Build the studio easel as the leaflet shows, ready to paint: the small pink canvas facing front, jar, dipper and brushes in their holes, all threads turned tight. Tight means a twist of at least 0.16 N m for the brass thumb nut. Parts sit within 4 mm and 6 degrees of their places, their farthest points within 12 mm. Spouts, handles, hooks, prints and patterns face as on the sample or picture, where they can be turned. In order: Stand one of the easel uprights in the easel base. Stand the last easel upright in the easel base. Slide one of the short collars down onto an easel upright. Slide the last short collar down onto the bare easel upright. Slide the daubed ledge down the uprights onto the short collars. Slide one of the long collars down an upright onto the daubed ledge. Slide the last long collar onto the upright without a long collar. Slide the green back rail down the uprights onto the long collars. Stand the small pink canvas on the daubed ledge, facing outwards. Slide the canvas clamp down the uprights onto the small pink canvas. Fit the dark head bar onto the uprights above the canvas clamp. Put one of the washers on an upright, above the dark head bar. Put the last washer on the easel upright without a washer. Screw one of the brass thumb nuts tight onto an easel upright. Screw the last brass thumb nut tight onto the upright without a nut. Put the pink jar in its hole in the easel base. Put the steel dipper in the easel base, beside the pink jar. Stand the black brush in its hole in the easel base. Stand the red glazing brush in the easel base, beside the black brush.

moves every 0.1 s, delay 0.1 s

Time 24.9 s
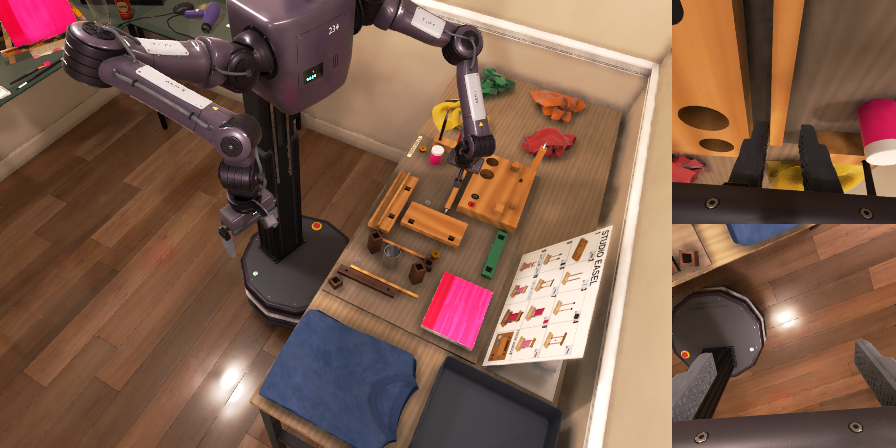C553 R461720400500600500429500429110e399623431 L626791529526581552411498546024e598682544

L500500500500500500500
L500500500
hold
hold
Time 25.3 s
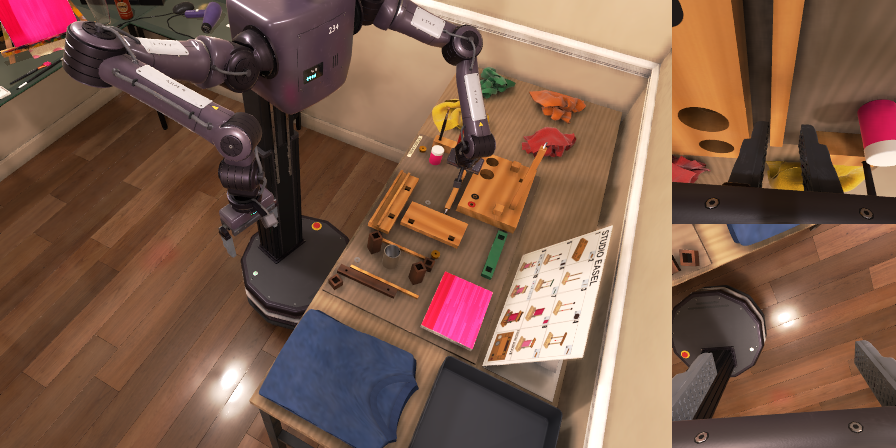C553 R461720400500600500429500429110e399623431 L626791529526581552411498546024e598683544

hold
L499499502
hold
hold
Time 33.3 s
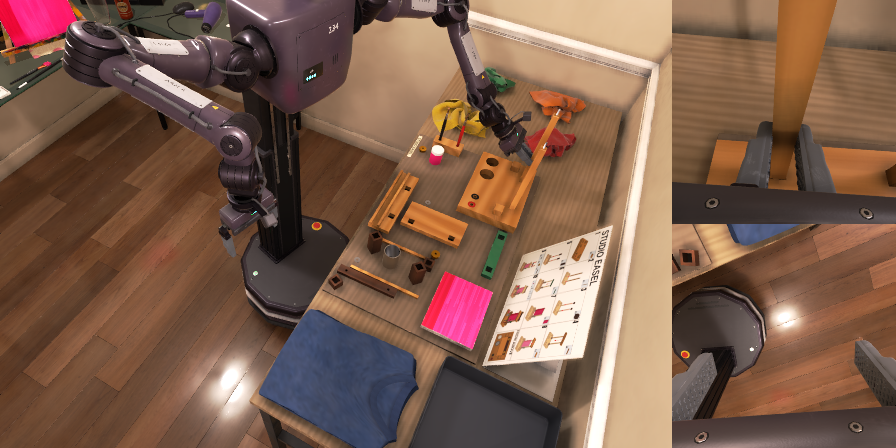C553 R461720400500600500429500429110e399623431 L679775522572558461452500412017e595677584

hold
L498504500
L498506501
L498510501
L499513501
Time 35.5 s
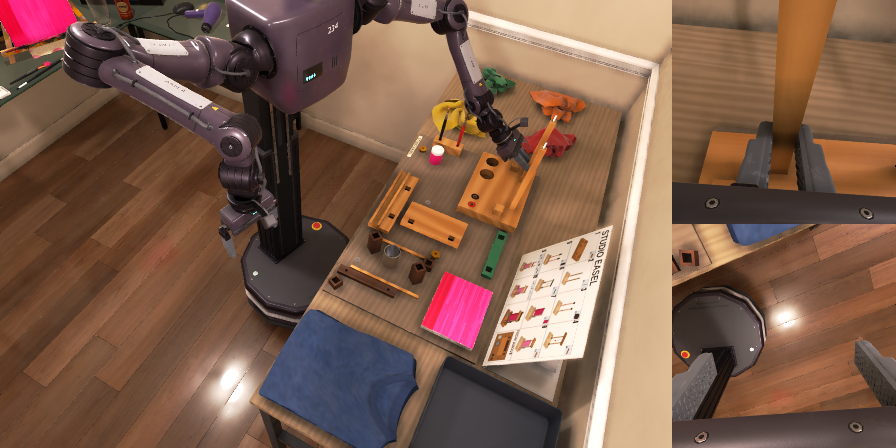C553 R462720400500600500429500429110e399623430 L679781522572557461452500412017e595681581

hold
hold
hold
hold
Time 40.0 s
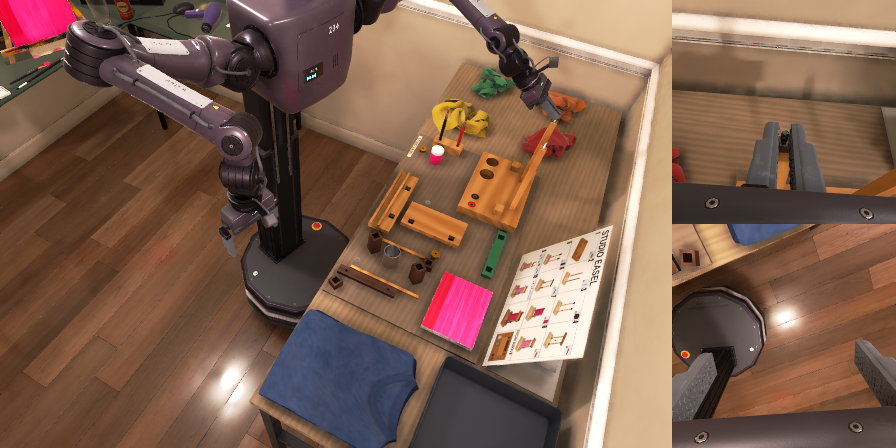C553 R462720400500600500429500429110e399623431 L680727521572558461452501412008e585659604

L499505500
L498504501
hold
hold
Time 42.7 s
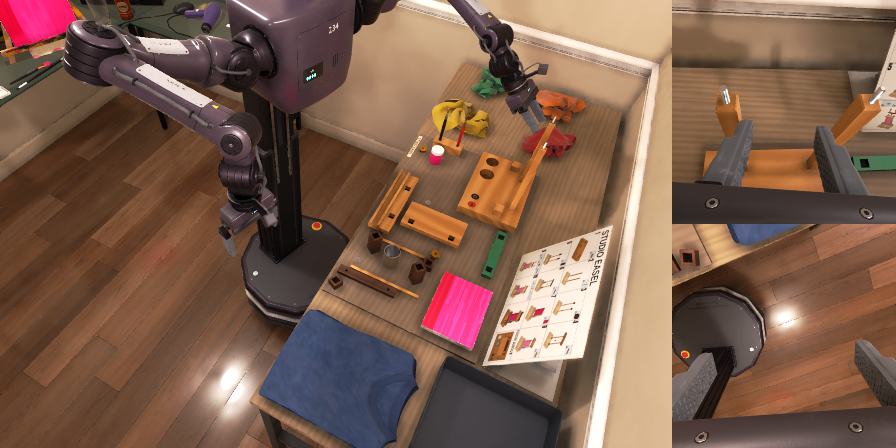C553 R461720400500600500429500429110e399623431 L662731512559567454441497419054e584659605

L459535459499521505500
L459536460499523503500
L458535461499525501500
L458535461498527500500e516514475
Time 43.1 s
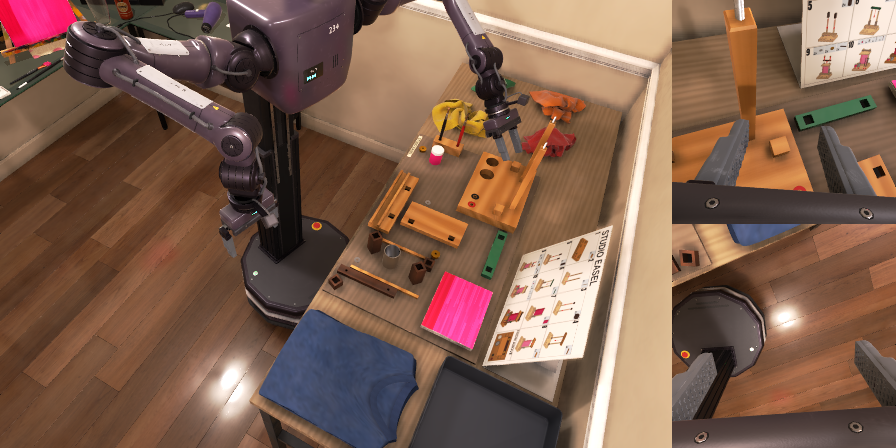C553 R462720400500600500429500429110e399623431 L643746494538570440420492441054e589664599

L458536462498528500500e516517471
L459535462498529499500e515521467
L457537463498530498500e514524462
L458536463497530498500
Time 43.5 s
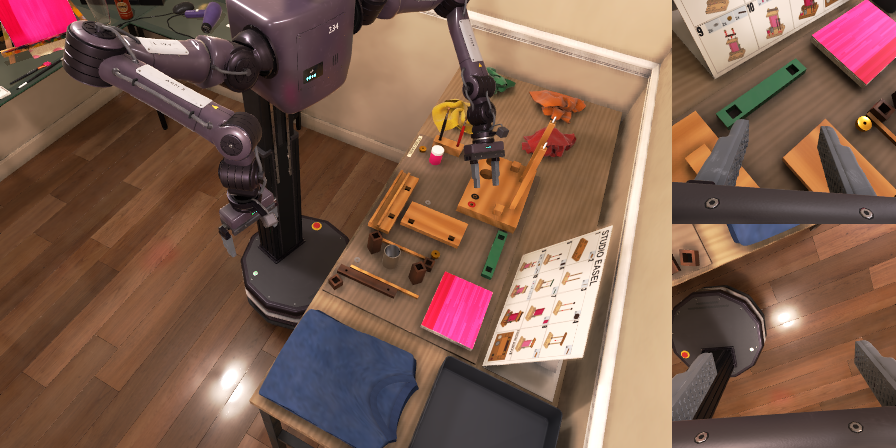C553 R461720400500600500429500429110e399623431 L624763477509569428402491480054e595672586

L458536465498529498500
L458536466498528498500
L459535466497527499500
L462534468498525499500
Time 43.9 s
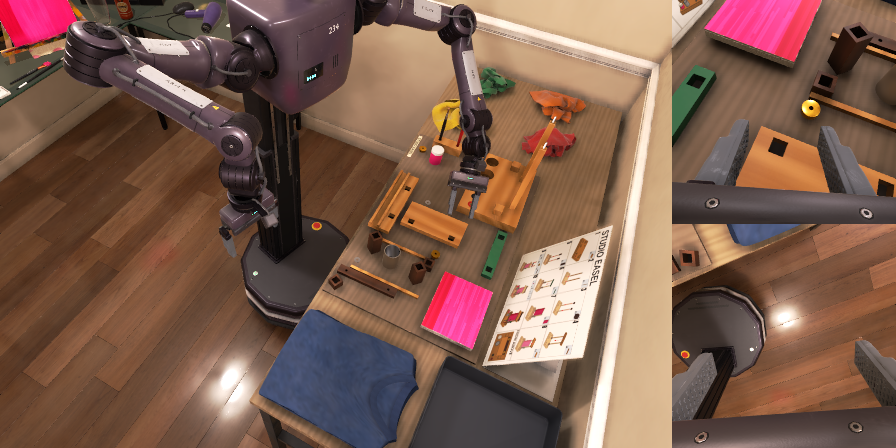C553 R462720400500600500429500429110e399623431 L605779462477566428404495526054e598683566

L467530471498522499500
L476521479499516500500
L485513488499510500500
L494505495
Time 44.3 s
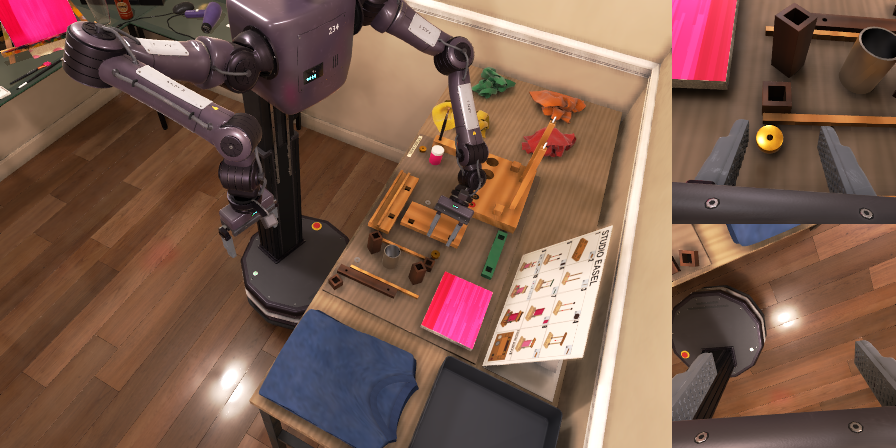C553 R461720400500600500429500429110e399623431 L590793449455564438417496556054e594692543

L499501500500501500500
hold
hold
hold
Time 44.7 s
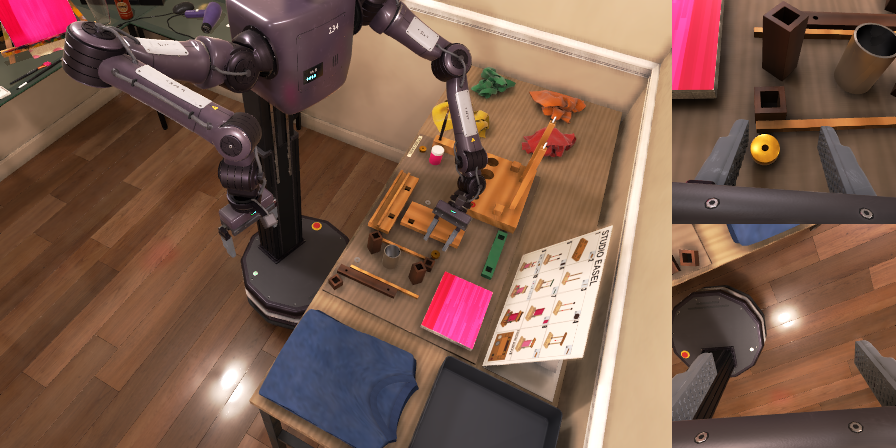C553 R461720400500600500429500429110e399623431 L588794448452564440420496560054e593693539

hold
L500500501
L500500502
L500500502
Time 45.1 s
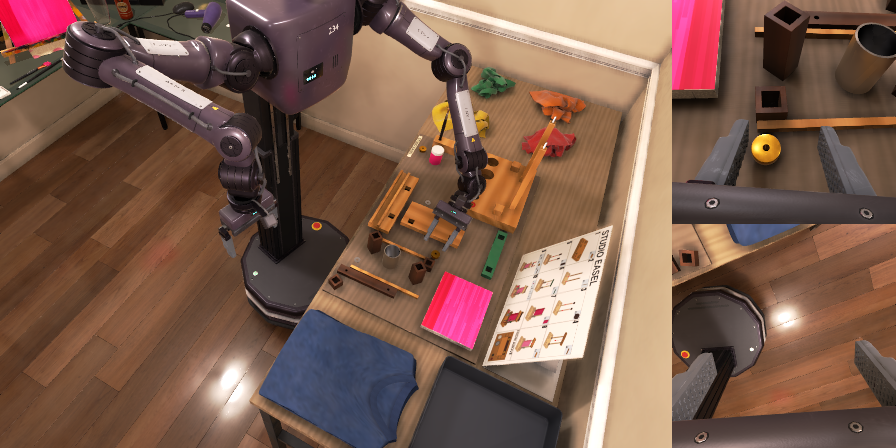C553 R461720400500600500429500429110e399623431 L589794448452564440420496559054e592693539

hold
hold
L498502495500497499500
L496507487499493498500
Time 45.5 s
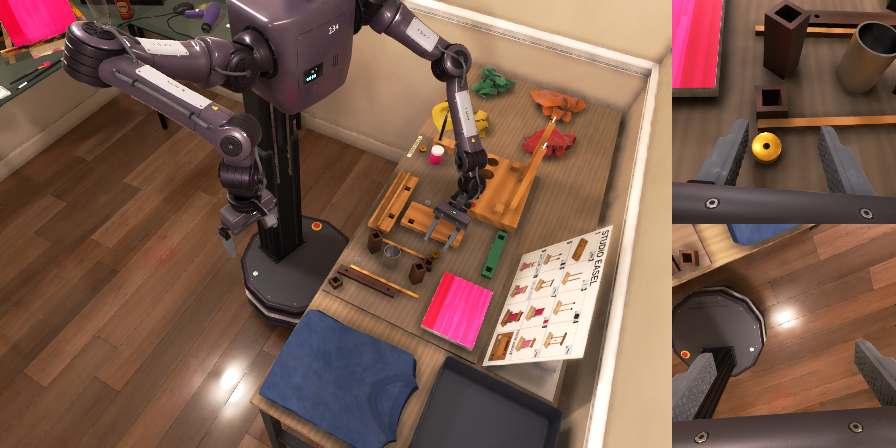C553 R461720400500600500429500429110e399623431 L589795448453564439419496559054e592694539

L492512480499491498500
L491516477499491497500
L491515479499494498500
L493513485
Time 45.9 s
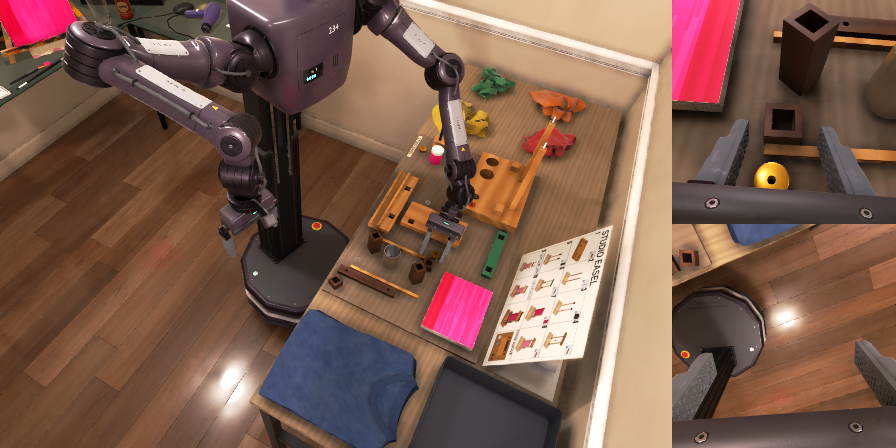C553 R461720400500600500429500429110e399623431 L585801438463564433413500549054e588699536

L496508491
L497504496
hold
hold
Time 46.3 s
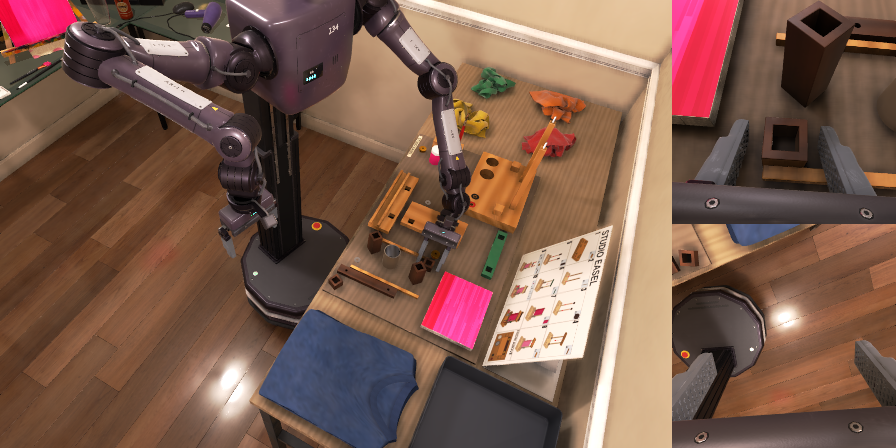C553 R461721400500600500429500429110e399623431 L583804434463564433412500548054e583703531

L500499502500500500460
L500499501500500500460
L500499501500500500460
hold
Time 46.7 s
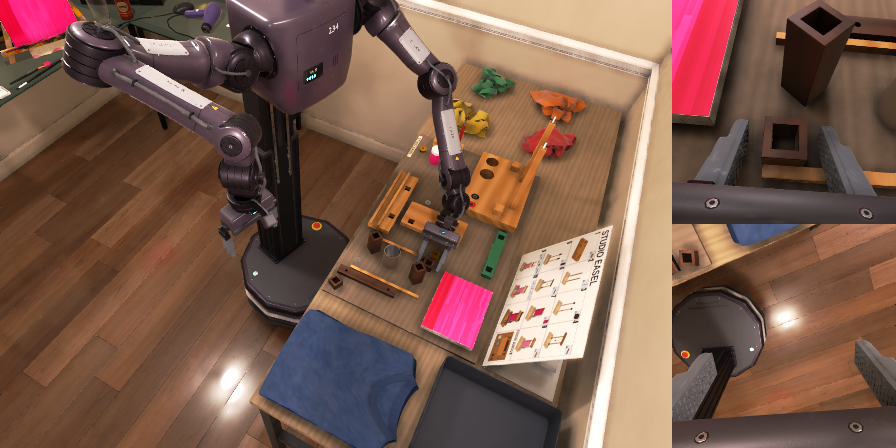C553 R461720400500600500429500429110e399623431 L583804435463564433412500548054e583703530

hold
L499499501500500500461
hold
hold
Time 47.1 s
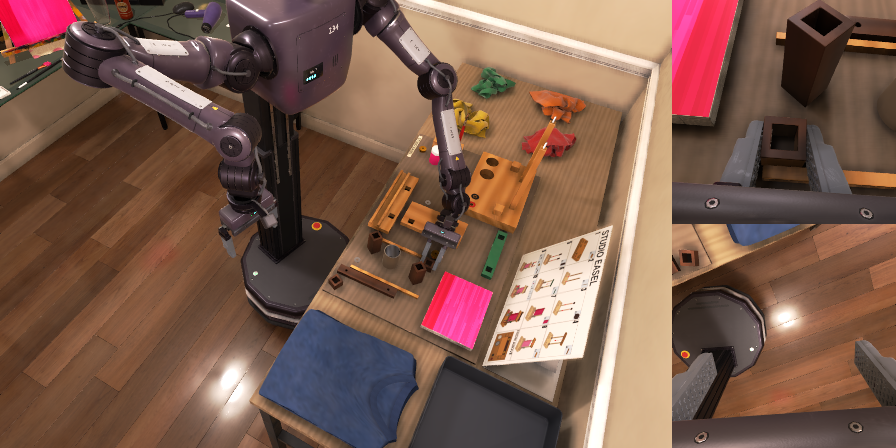C553 R461720400500600500429500429110e399623431 L583804434463564433412500548032e583703530

L500499502
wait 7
L499499502
hold
hold
hold
L501494502
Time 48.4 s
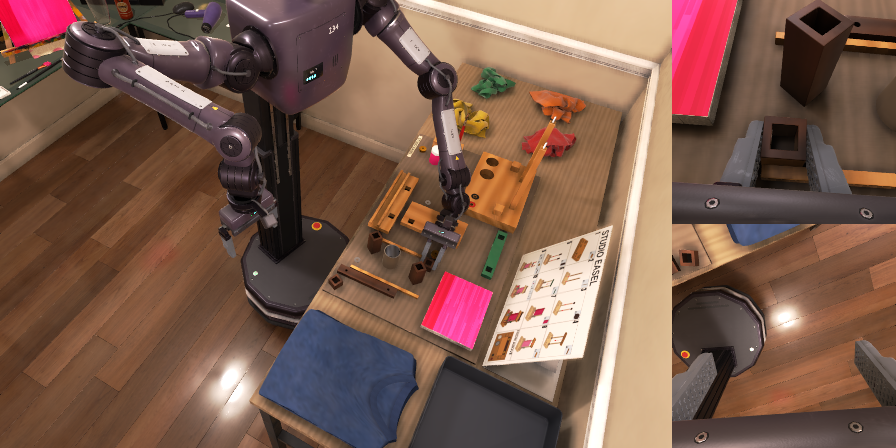C553 R461720400500600500429500429110e399623431 L583804435463564433412500548031e583703531

L502487503500499500500
L509476505501495501500
L517466510503491501500
L528458515505486502500
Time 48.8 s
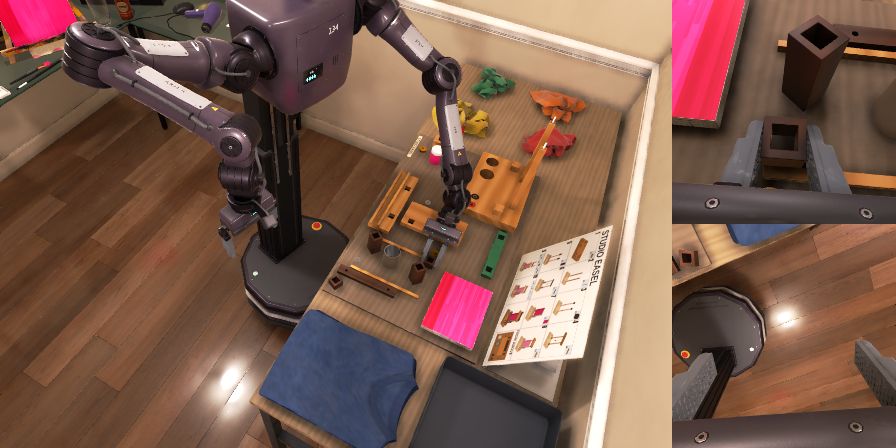C553 R461721400500600500429500429110e399623431 L585799435466565432411499545031e588699535

L535455520507480503500
L539454524507475504500
L540454526507472503500
L539454528507469502500
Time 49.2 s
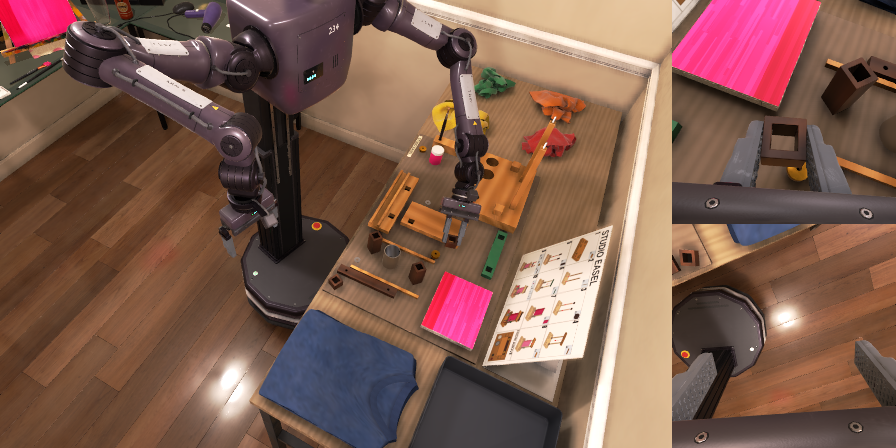C553 R461720400500600500429500429110e399623431 L600780443484571431402493516031e597687552

L538454529506468501500
L538453529504468499500
L538452530503467497500e501478522
L538452529501469496500
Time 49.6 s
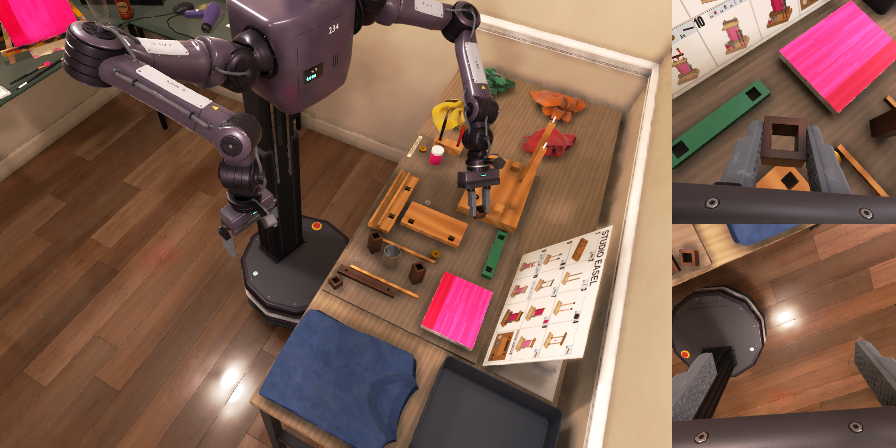C553 R461720400500600500429500429110e399623431 L618759455516576437406492467031e600677568

L539451529499470494500
L539452529498472493500
L539453529497475492500
L537457528497479493500
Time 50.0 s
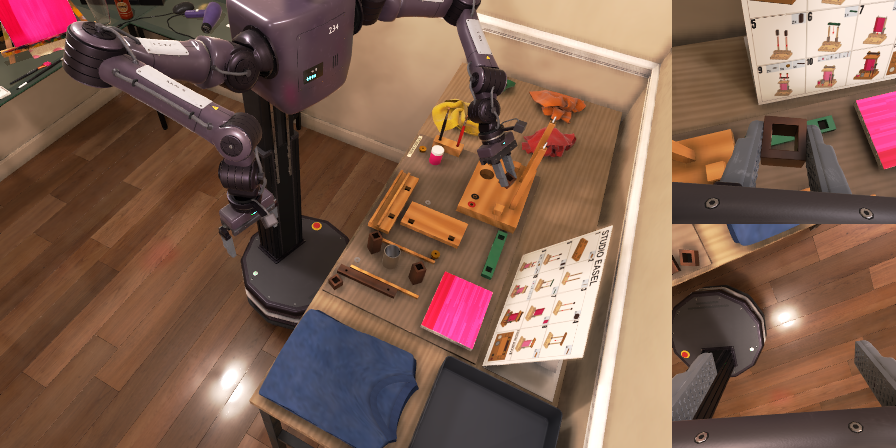C553 R461720400500600500429500429110e399623431 L636738467548573451430498429031e600669576

L533462525497483493500
L525472519497489495500
L515483512498494497500
L507491506
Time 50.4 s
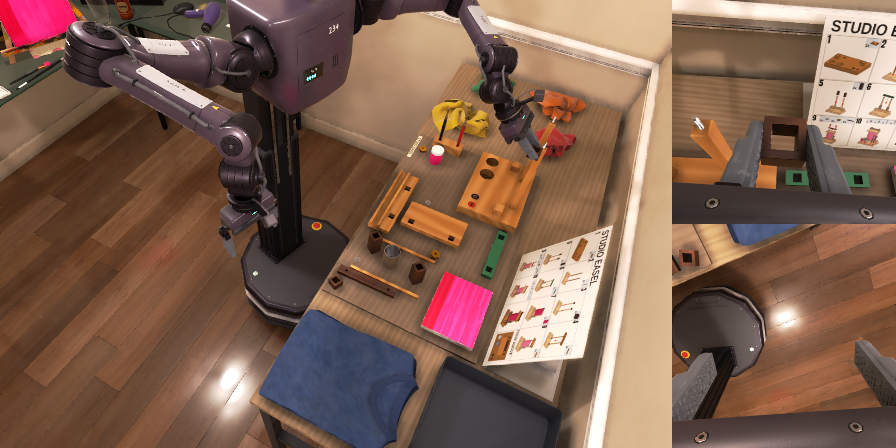C553 R461720400500600500429500429110e399623431 L651722477566565462450500413031e599665580

hold
hold
hold
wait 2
L498500500
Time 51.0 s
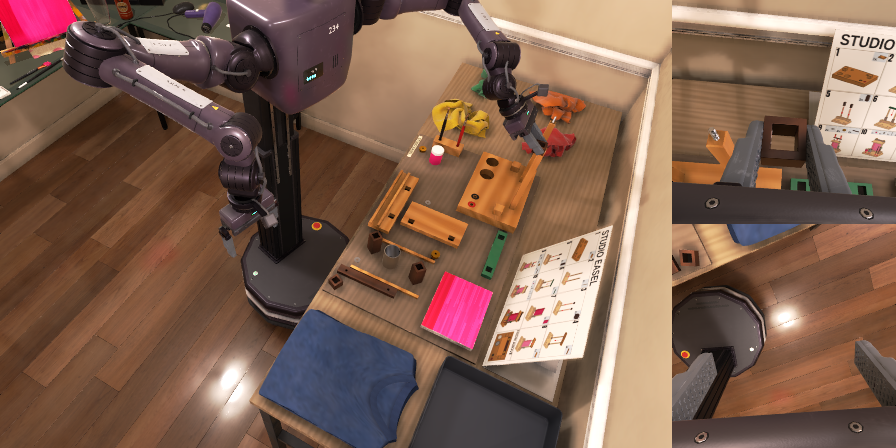C553 R462720400500600500429500429110e399623431 L653719478567564463452500412031e599665581

hold
hold
hold
L504499507
L510500514
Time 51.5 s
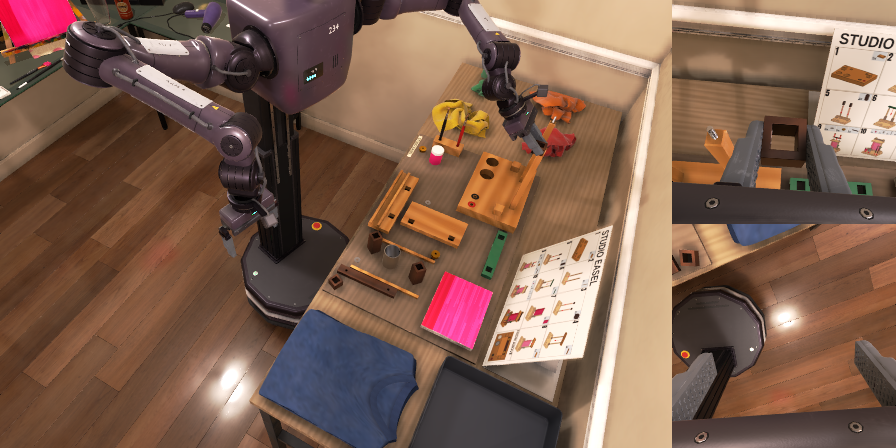C553 R462720400500600500429500429110e399623431 L652720478567564463452500412031e599665580

L517501522
L522502529
L519505525
L513509517
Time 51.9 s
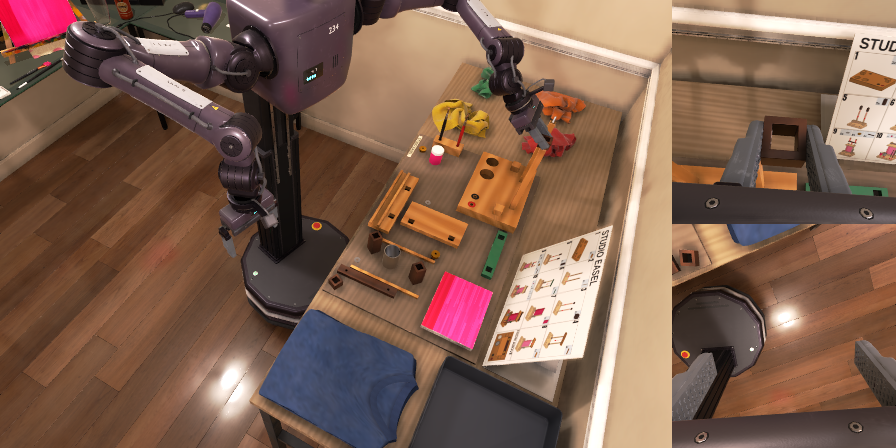C553 R461720400500600500429500429110e399623431 L660720486567564463452500412031e596664587

L506512509
L501513503501499499500
L499513500
L499511500500500500500
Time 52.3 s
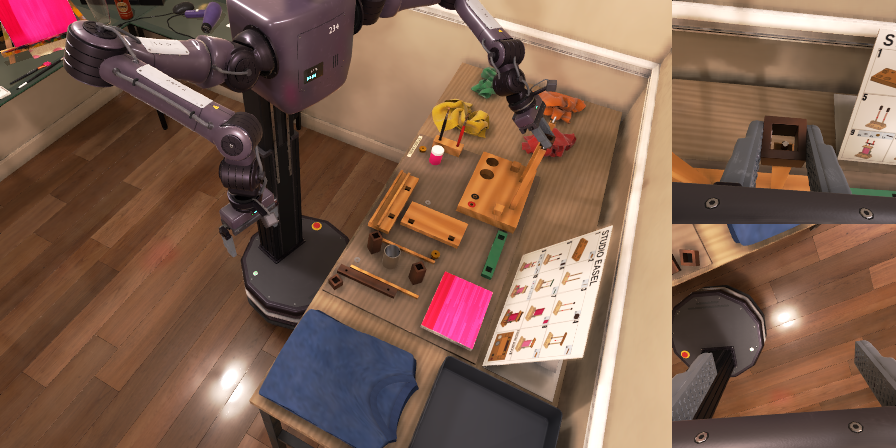C553 R462720400500600500429500429110e399623431 L664726491567564464453500412031e595665589

L498508501
L498504501
L499501501
hold
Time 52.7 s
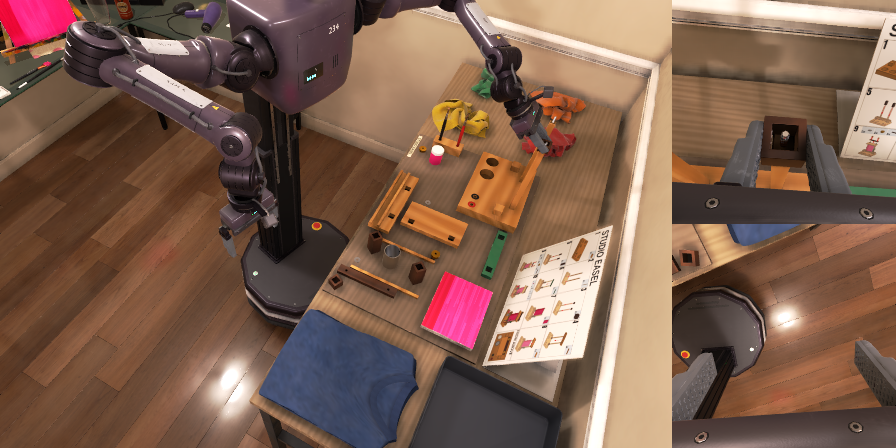C553 R462720400500600500429500429110e399623431 L664730491567564464452500412031e595666588

hold
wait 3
L499498501
hold
hold
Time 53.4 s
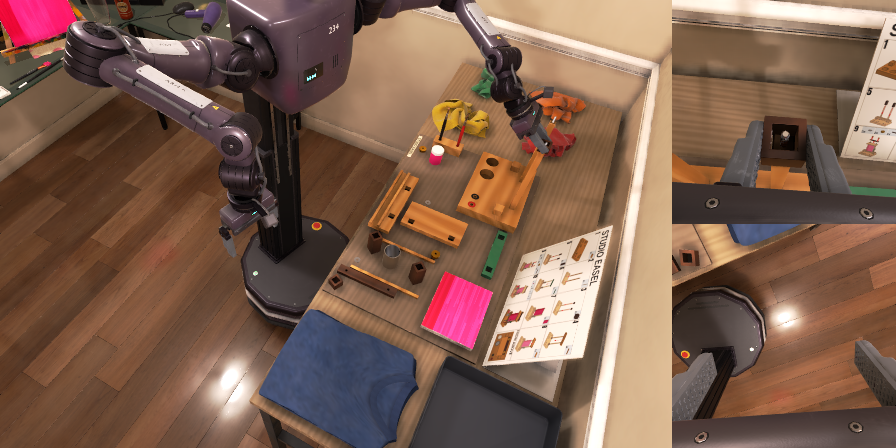C553 R462720400500600500429500429110e399623431 L664730491567564464452500412031e595666588

hold
L499503500
L499509500
L499516501e502503495
L499522501e503503493
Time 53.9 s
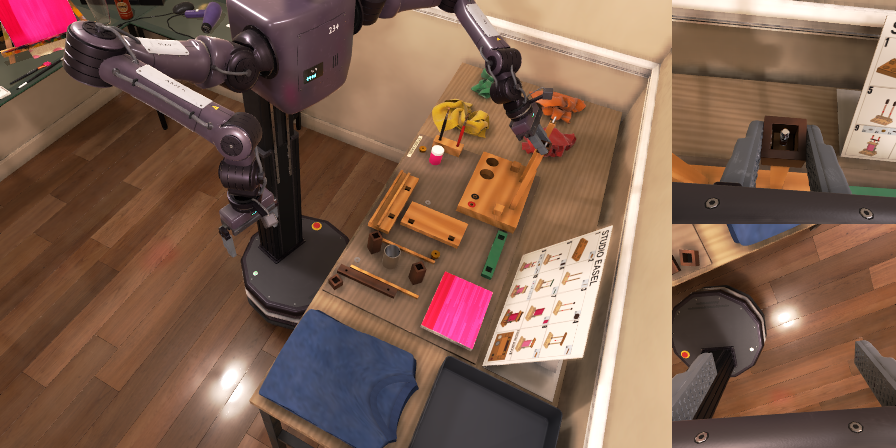C553 R462720400500600500429500429110e399623431 L664732490567565464453500412031e595666588

L499528500
L499531500
L499535501
L499539502
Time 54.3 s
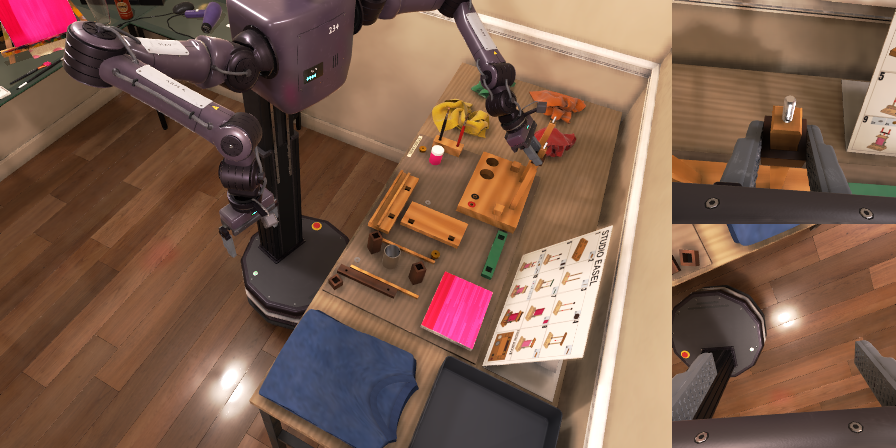C553 R462720400500600500429500429110e399623431 L664744490567565464453500412031e596669585

L498542501
L498544501
L499545501
L499545501
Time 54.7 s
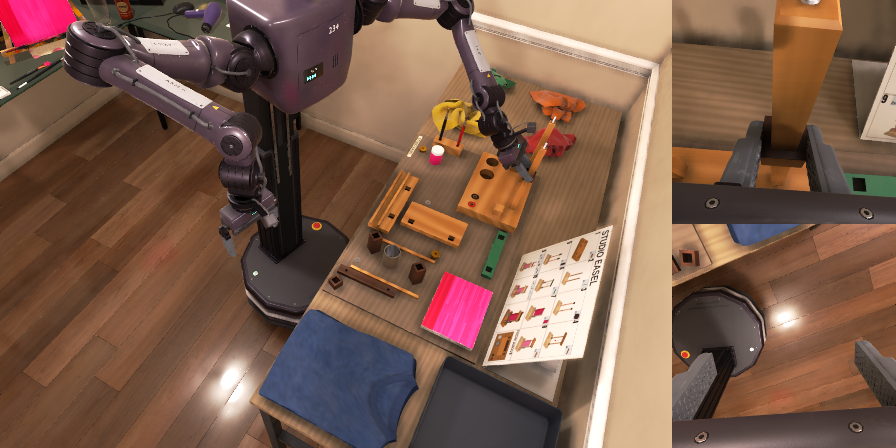C553 R462720400500600500429500429110e399623431 L664763490567565464453500412031e597676579

L499545500
L499544501e499523474
L499540501
L499534501
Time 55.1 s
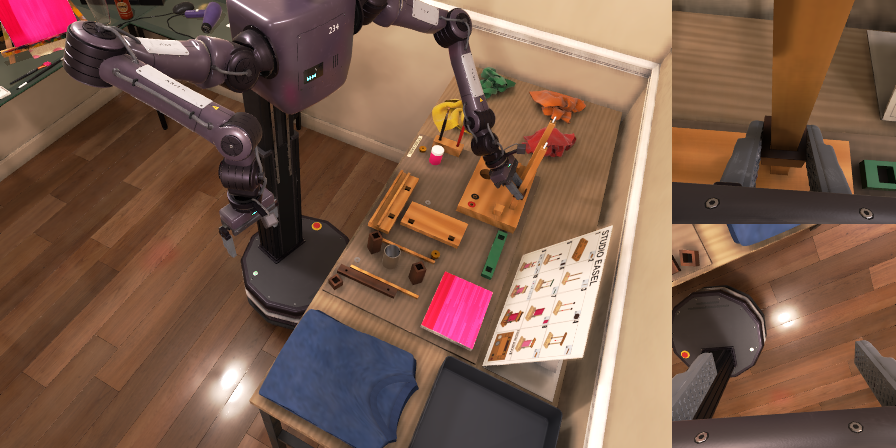C553 R462720400500600500429500429110e399623431 L664783490567564464452500412031e596686570

L499524501
L499515501
L499508501
L499504501
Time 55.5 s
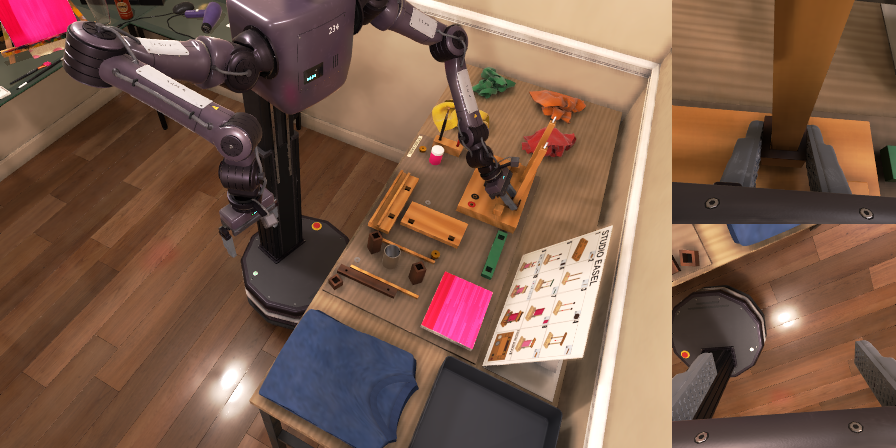C553 R462720400500600500429500429110e399623431 L664795490567564464452500412031e594693563

hold
L499500501500500500510
L499500501500500500506
hold
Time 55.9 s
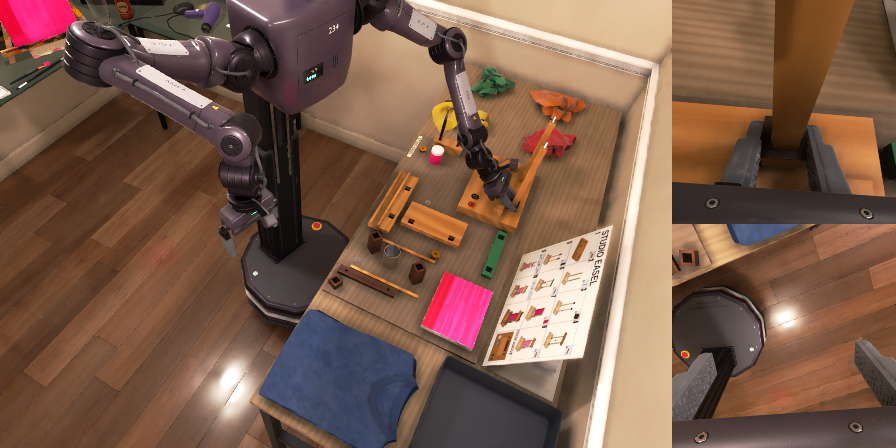C553 R461720400500600500429500429110e399623431 L664796490567564464453500412031e594694562

hold
hold
hold
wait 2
L495496503
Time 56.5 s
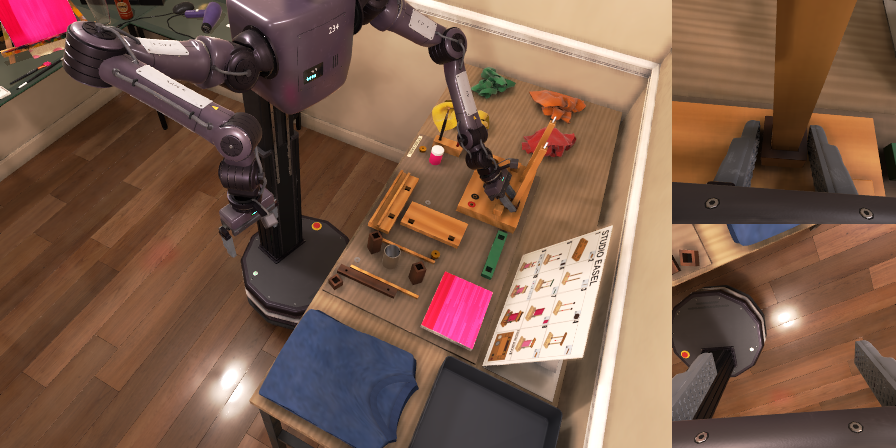C553 R461720400500600500429500429110e399623431 L664796490567564464453500412037e594694562

L490492505
L482487506
L475482504500500499517
L466482495500502500500
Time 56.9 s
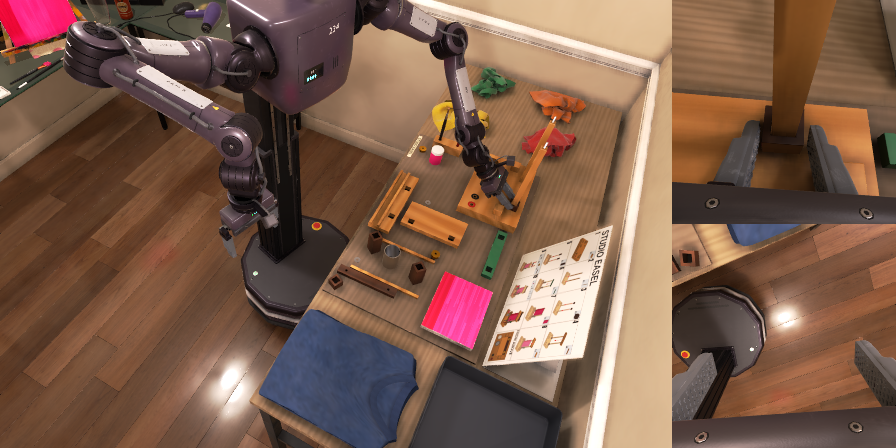C553 R462720400500600500429500429110e399623431 L660794492567565464453500412037e595691567

L457485483500504502500
L452488474501508502500
L449492468501512503500
L448494466502515504500e503497493
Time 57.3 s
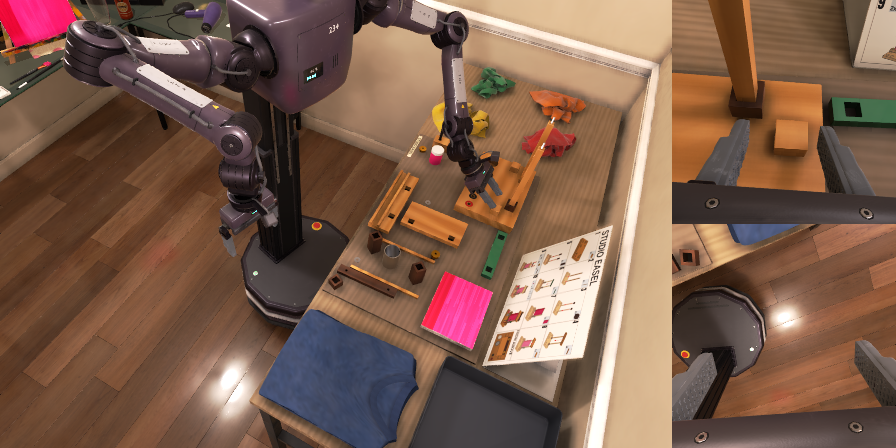C553 R461720400500600500429500429110e399623431 L642787487564566460447501415054e595687572

L448494466502518504500e504496491
L447494466502520504500
L446494467502521503500
L446493467502521502500
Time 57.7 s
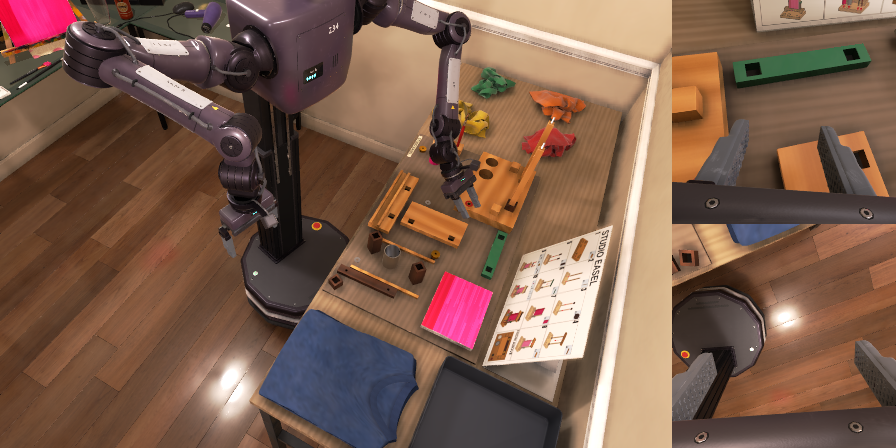C553 R461720400500600500429500429110e399623431 L618785472548571448427500432054e596686569

L445494467502522502500
L446495468501522501500
L445496469501523501500
L445497470501524501500e502502473
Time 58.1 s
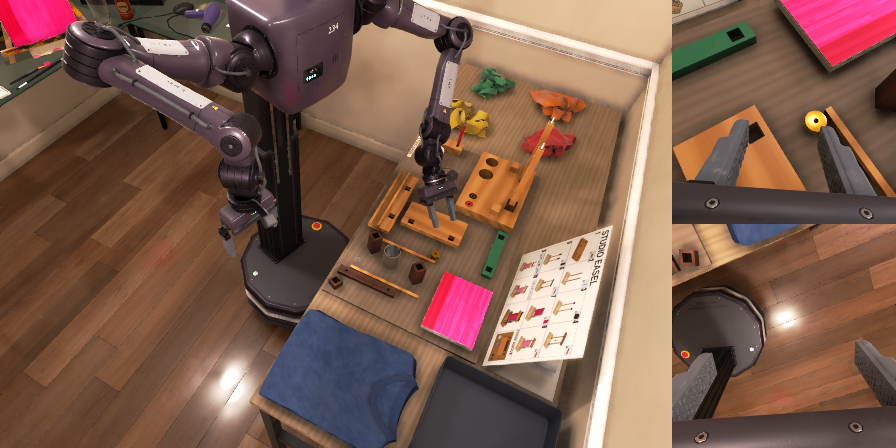C553 R461720400500600500429500429110e399623431 L593782458527573438408500460054e597687563

L444497470501525500500e501502469
L444499471501525499500e499504467
L443501472500526499500e497505465
L443503474500527500500
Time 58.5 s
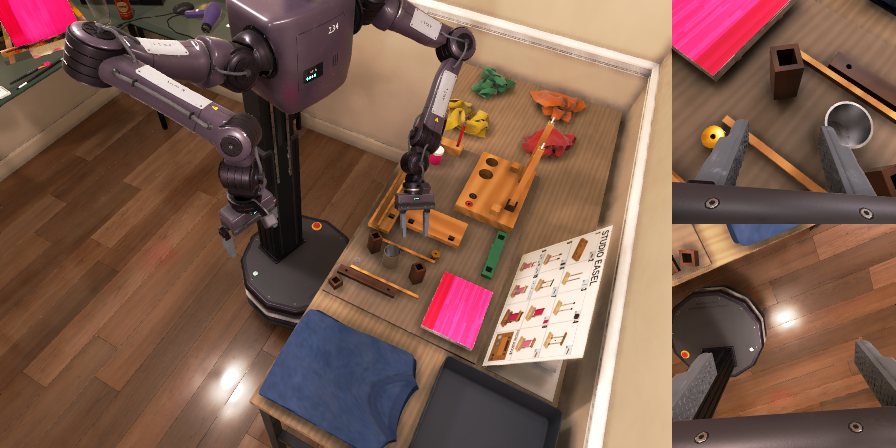C553 R461720400500600500429500429110e399623431 L568782446502575434400500497054e596689550

L443505475500527500500
L443508477499528501500
L443511479498528501500
L448514483498526501500
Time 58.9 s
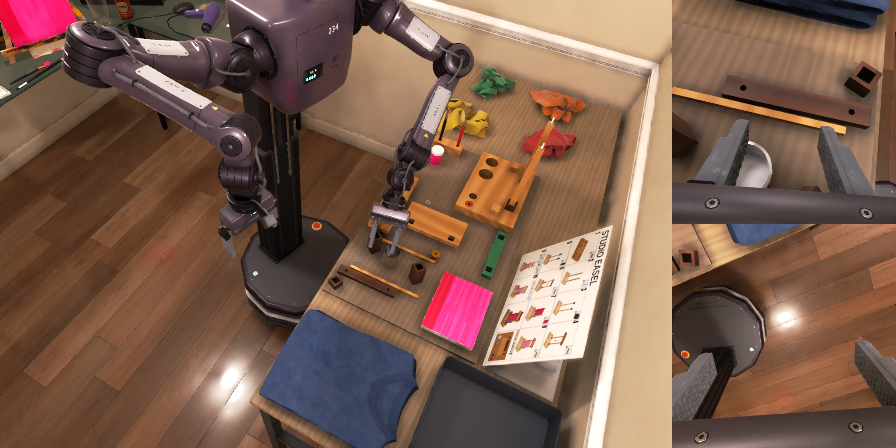C553 R461720400500600500429500429110e399623431 L542785435475574438408501538054e592692533

L455514487499522501500
L468511492499516501500
L481507497499510501500
L492503500
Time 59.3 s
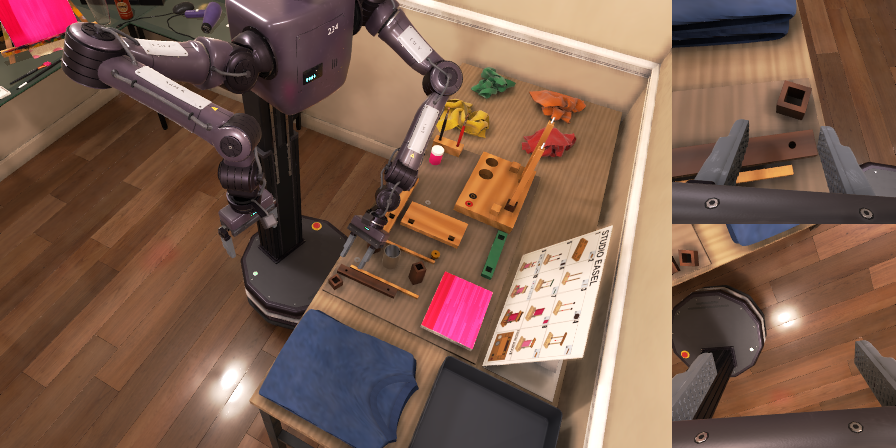C553 R461721400500600500429500429110e399623431 L522791429454573449426500567054e583695519

L497500501
hold
hold
hold
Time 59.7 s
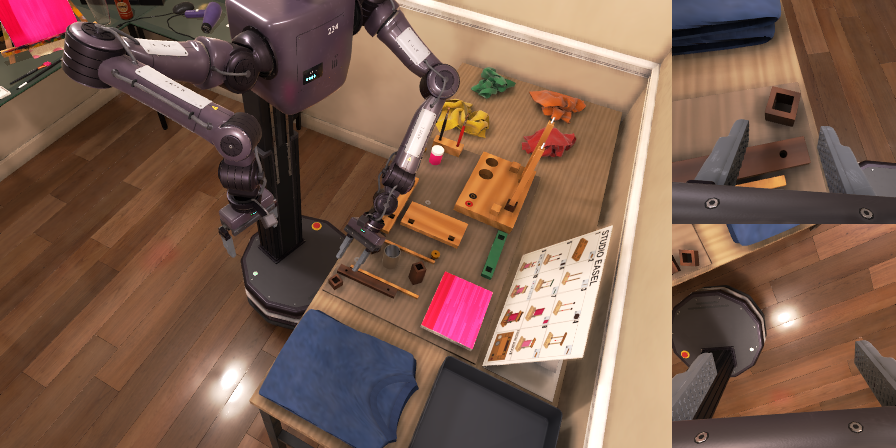C553 R461720400500600500429500429110e399623431 L519792429452572450428500569054e581696517

hold
L501499502
L502500502
hold
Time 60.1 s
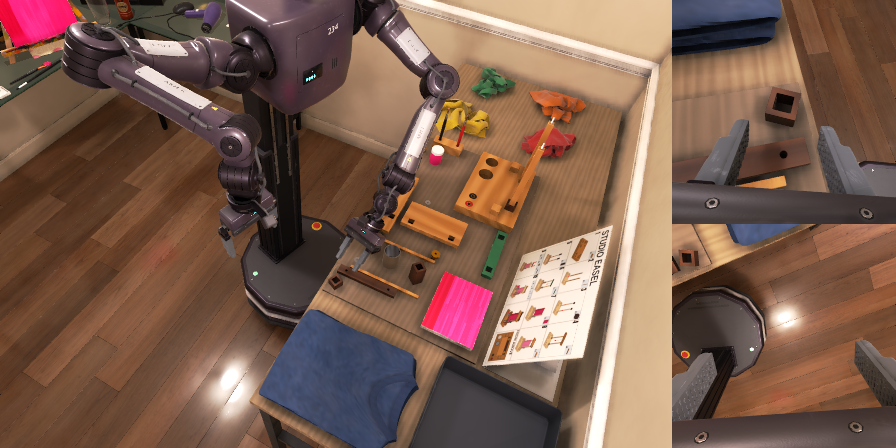C553 R461721400500600500429500429110e399623431 L519792429452572450428500569054e581696517

hold
hold
L496504497500504500500
L493510492500509501500
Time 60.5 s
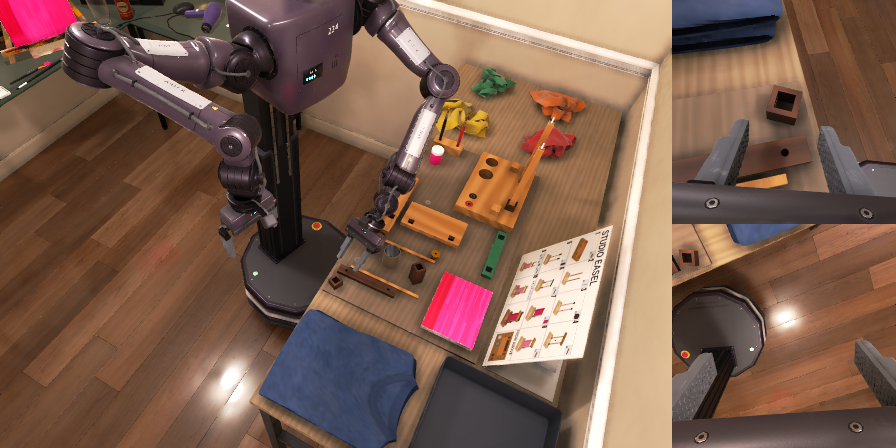C553 R461720400500600500429500429110e399623431 L520792429452572450428500570054e581696517

L488517487500511501500
L485522484500511500500
L484520486500507500500
L488514490499503500500
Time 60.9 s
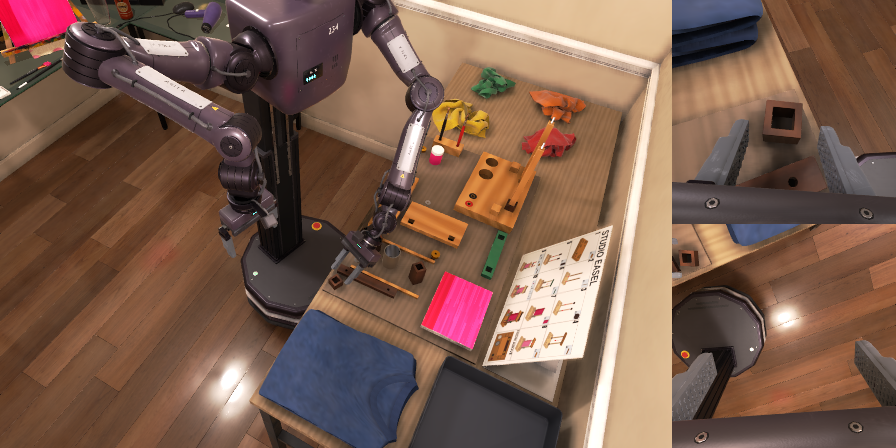C553 R461721400500600500429500429110e399623431 L514801422444572459440499580054e570699508

L493509496
L496505499
hold
hold
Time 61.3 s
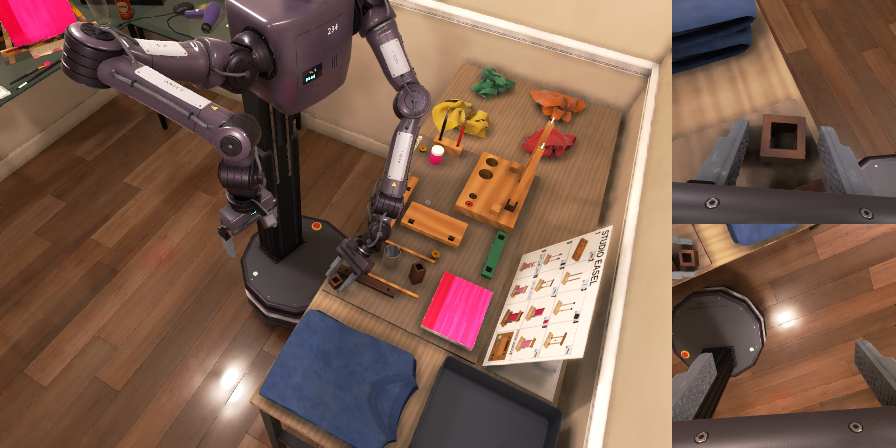C553 R461720400500600500429500429110e399623431 L511805420443571459442500581054e562702505

hold
L500499501500500500460
L500499501500500500460
L500499502500500500460
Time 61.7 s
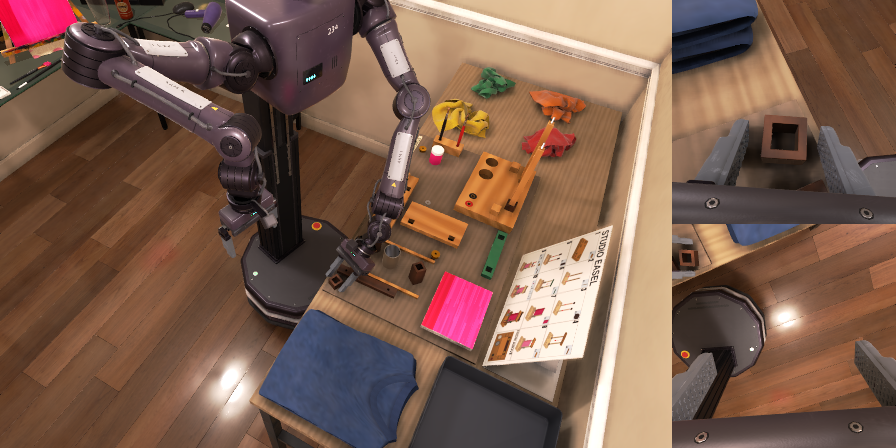C553 R461721400500600500429500429110e399623431 L511805420443572459442500581054e561702504

hold
L500499502500500500461
hold
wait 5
L500495502500499500500
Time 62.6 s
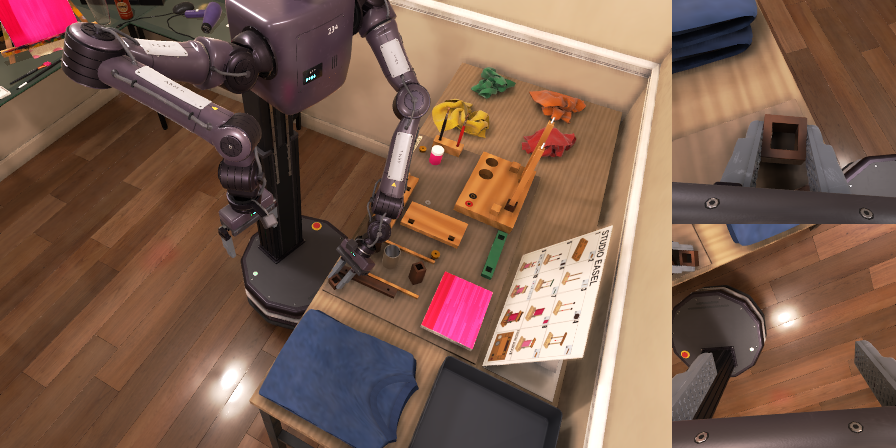C553 R461720400500600500429500429110e399623431 L511805420443572459442500581031e561702504

L502489503
L511480507501496499500
L520472512502493499500
L532468518502488500500
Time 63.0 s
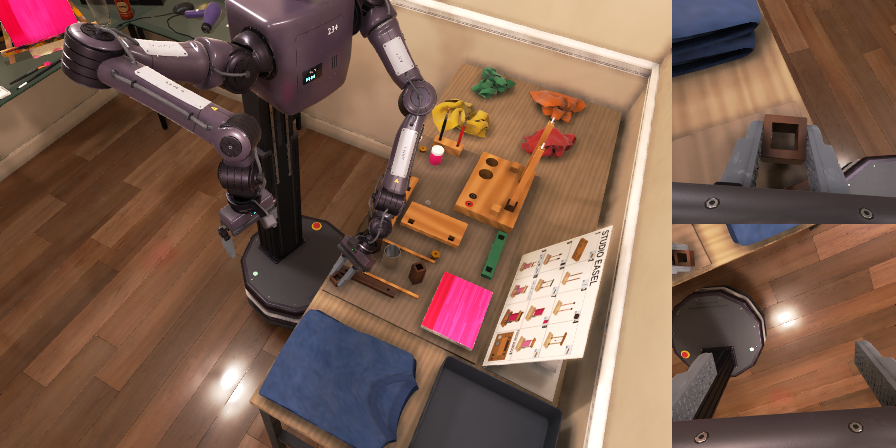C553 R461721400500600500429500429110e399623431 L513800421445573458439499579031e567700506

L541468525503484500500
L547470528504480500500
L549473529505478500500
L551475530505477501500
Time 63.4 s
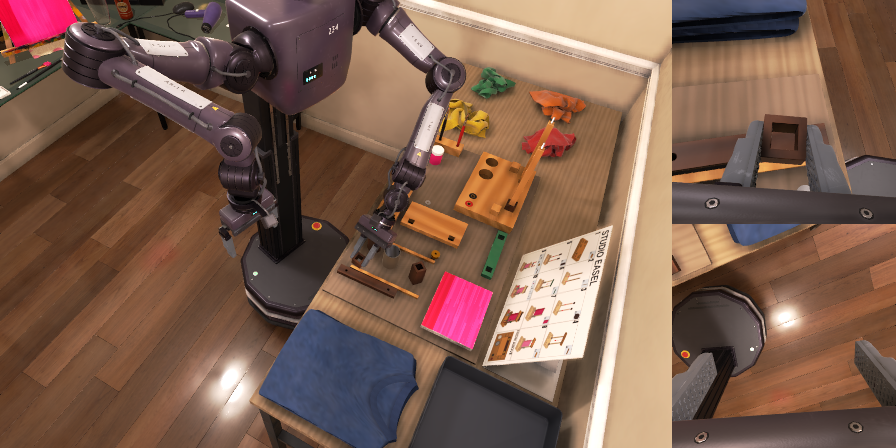C553 R462720400500600500429500429110e399623431 L531786430457575450422497562031e587691521

L552476530504477501500
L552477530504477500500e517480541
L551477532504477500500
L551477532503478500500
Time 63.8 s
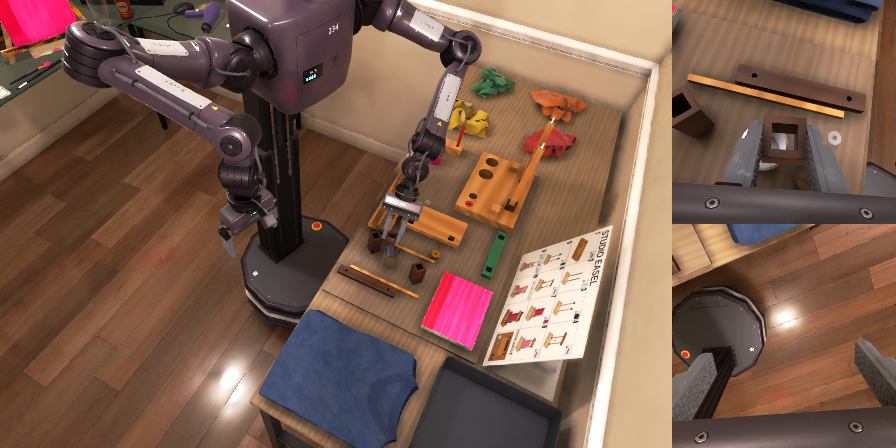C553 R461720400500600500429500429110e399623431 L554776442476579443405493530031e598683541

L552477532503479500500
L552476532503479500500
L551476533502479500500
L550476534502480500500
